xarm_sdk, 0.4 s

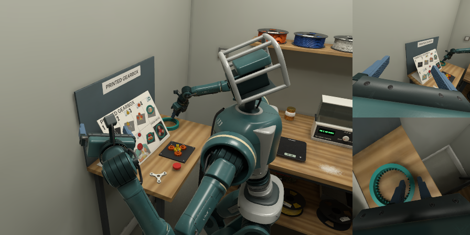R 524 -461 869, 40 -14 -90, -33 -95 0, 32. L 372 420 1271, 72 -69 -7, -68 -69 -24, 110. Base. Camera -56 929 1653, 34 -82 -47, -92 -39 3
right.set_servo_cartesian([524.4, -460.8, 869.0, 179.7, -25.3, -18.9])
right.set_gripper_position(245)
left.set_servo_cartesian([372.1, 420.5, 1271.4, -106.1, -75.4, -118.2])
left.set_gripper_position(850)
base.move(0.0, 0.0, 0.0)

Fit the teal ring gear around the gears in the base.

right.set_servo_cartesian([523.4, -459.8, 859.2, 179.7, -25.4, -18.9])
right.set_gripper_position(221)
left.set_servo_cartesian([371.9, 420.6, 1271.4, -106.0, -75.4, -118.3])
base.move(-0.1, 0.1, 0.0)
